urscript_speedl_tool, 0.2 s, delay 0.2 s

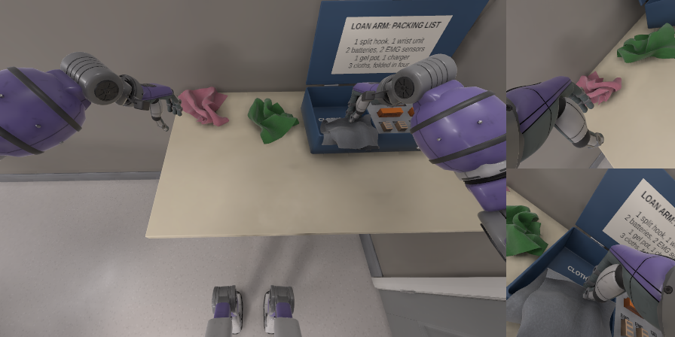R 294 419 424, 0 100 1, -4 -1 100, 1, tips 13 36 126, 20 50 125, 4 53 126, -13 47 122. L -241 415 407, 0 100 0, -34 0 -94, 50, tips 15 -14 124, 21 -79 126, 4 -80 126, -12 -80 122. Base. Head 0 60. Camera 1285, 0 87 50, 100 0 0

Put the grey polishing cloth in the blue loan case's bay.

speedl(in_tool([-0.003, 0.060, 0.056, 0.00, 0.00, 0.00]), a=5) # right
rq_move(255) # right
set_thumb([0.000, 0.000, 0.000]) # right
set_index([0.000, 0.000, 0.000]) # right
set_middle([0.000, 0.000, 0.000]) # right
set_ring([0.000, 0.000, 0.000]) # right
speedl(in_tool([0.000, 0.000, 0.000, 0.00, 0.00, 0.00]), a=5) # left
rq_move(122) # left
set_thumb([0.000, 0.000, 0.000]) # left
set_index([0.000, 0.000, 0.000]) # left
set_middle([0.000, 0.000, 0.000]) # left
set_ring([0.000, 0.000, 0.000]) # left
set_base([0.000, 0.000, 0.00])
set_head([0.00, 0.00])
